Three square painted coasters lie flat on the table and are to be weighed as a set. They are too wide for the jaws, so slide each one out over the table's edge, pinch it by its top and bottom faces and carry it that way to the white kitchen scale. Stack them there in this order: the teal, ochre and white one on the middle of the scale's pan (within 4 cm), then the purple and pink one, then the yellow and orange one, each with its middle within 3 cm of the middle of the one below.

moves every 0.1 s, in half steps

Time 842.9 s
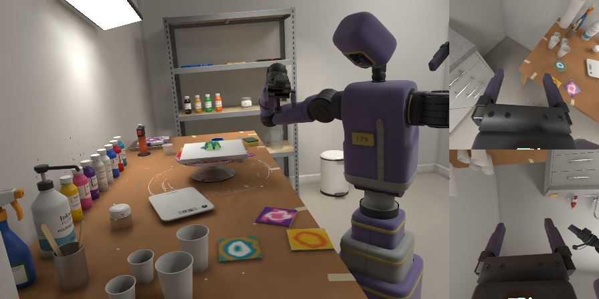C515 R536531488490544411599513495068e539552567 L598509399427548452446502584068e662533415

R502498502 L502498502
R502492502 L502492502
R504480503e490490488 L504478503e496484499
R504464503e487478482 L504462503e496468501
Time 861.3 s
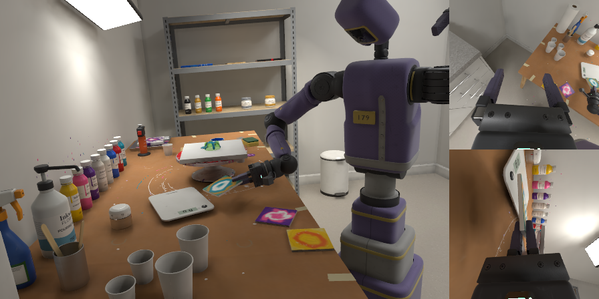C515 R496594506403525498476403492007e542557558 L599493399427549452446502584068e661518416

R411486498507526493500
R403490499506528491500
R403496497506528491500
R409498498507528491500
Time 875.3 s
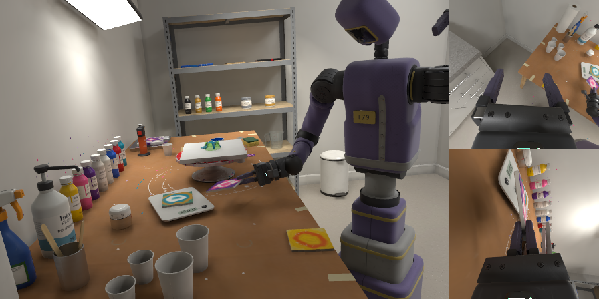C515 R501592506402519493480403513007e573574559 L599493399427549452446502584068e661518416

R479432503498506498500
R471412504498508498500
R469404503498510498500
R469402503498510500500
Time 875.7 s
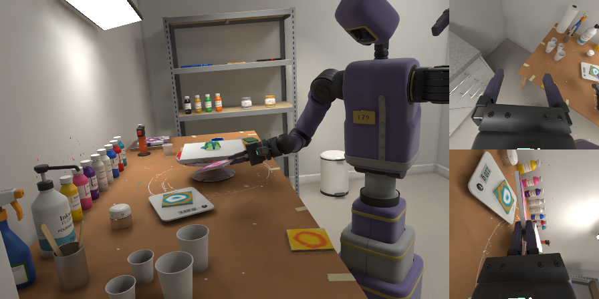C515 R495573506402522499478404515007e565573558 L599493399427549452446502584068e661518416

R467404503498510500500
R463410502498510498500e433486463
R447436504497516495500e430484453
R428464505497522493500
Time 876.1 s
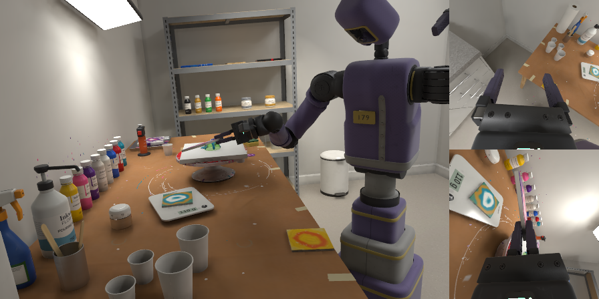C515 R484557506404526509477405519007e552571550 L599493399427548452446502584068e661518416

R418488505497524493500
R422508506497524493500
R445532503497516493500
R469548503499510496500
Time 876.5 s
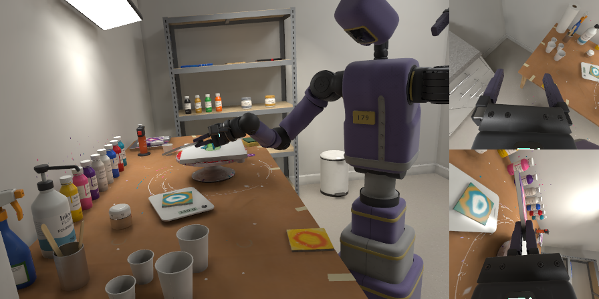C515 R469561507408531523474407524007e543568539 L598493399427549452446502584068e661518416

R481558503498506498500
R484562501498506500500
R486564502500506500500
R486564500500504498500
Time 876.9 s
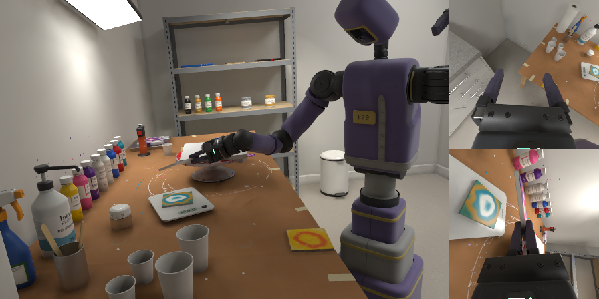C515 R465574507409532527475407526007e545570536 L598493399427549452446502584068e661518416

R486564500498504498500
R488564502498504498500
R488562502500504498500
R490560500500504498500
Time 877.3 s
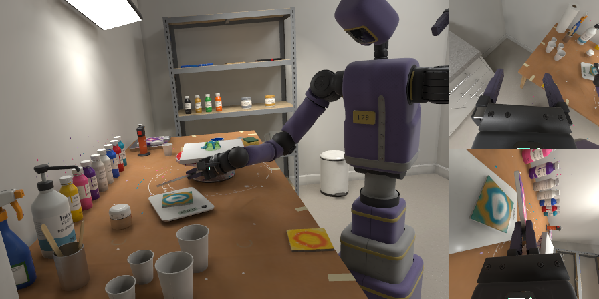C515 R461588508411534530474408528007e545571532 L598493399427549452446502584068e661518416

R494552501
R498544502
R500528500500500500500
R504516501
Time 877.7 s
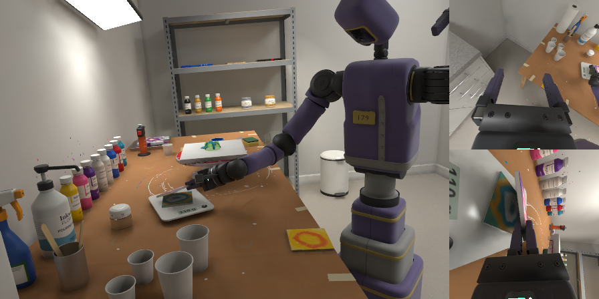C515 R460596507411535531474408528007e545571528 L598493399427549452446502584068e661518416

R504508501
R504504503500500500540
R502502502
hold
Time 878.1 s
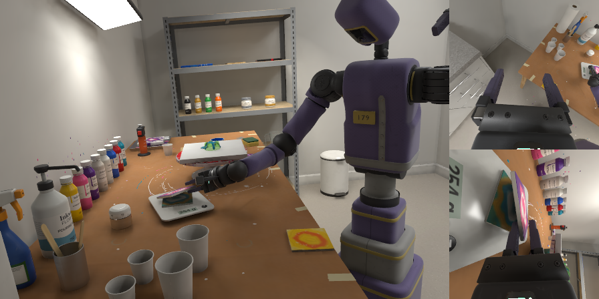C515 R460597508411535531474408528024e545571528 L599493399427549452446502584068e661518416

R502500500
hold
hold
hold
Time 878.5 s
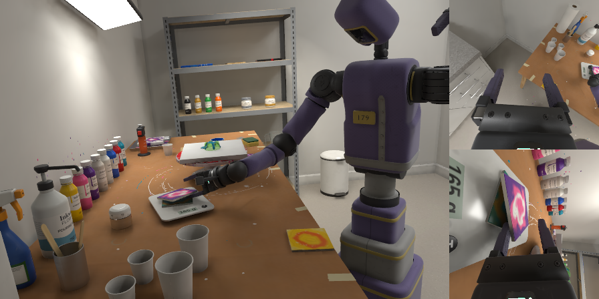C515 R460597507412535531474408528047e545571528 L598493399427549452446502584068e661518416

hold
hold
hold
R504496503
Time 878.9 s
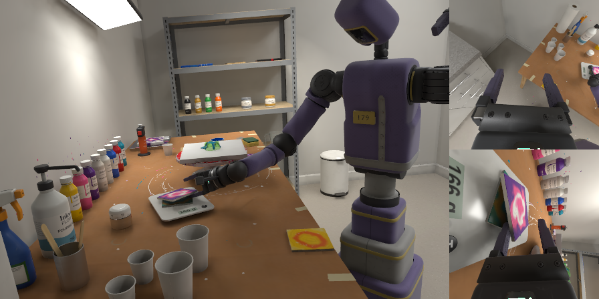C515 R460597507412535531474408528047e545571528 L598493399427549452446502584068e661518416

hold
hold
hold
R502498500496500497500
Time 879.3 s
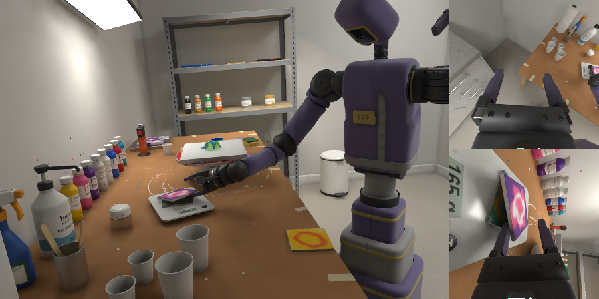C515 R460597507412535531473408529047e545572528 L598493399427549452446502584068e661518416

R502500502491500493500
R501500504484500485500
R503502505477500478500
R512502498475500478500
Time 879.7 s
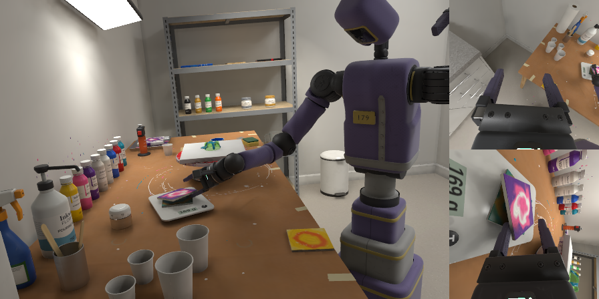C515 R460598508417550525462417541047e545571529 L598493399427549452446502584068e661518416

R520500491477500480500
R529496484479500480500
R533490481481500479495
R536478477481498479500
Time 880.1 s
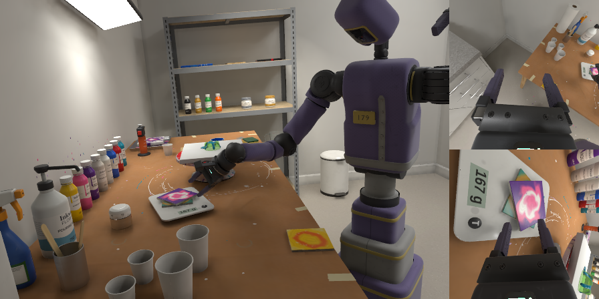C515 R466596504426566516450431553042e546572530 L598493399427549452446502584068e661518416

R541470470485494479476
R551480457495486483500
R564496441502478486480
R571508432506472487500
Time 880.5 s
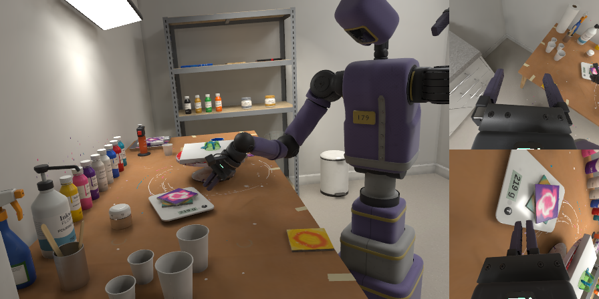C515 R479594493434575505436440547004e548573529 L598493399427549452446502584068e661518416

R574510429510470487493
R576510427510470487500
R578506427510470487500
R578504427510470487500
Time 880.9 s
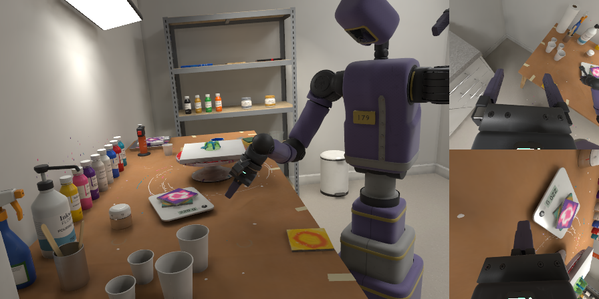C515 R495595476441581496422444527000e552576524 L599493399427549452446502584068e661518416

R576504427510470487500
R576504427512470488500
R576502427512470488500
R576504429510470487500
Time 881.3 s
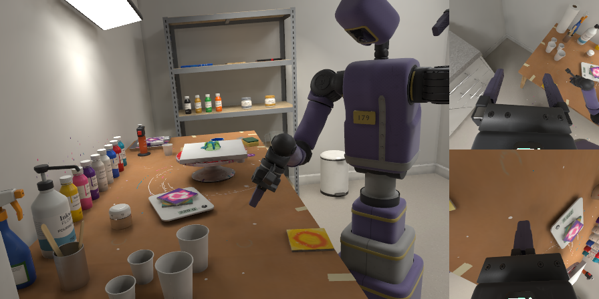C515 R512596460450586491413450503000e554576514 L599493399427549452445502584068e661518416

R576510429510470487500
R576518431510470487500
R575524433510470487500
R573528435508472487500
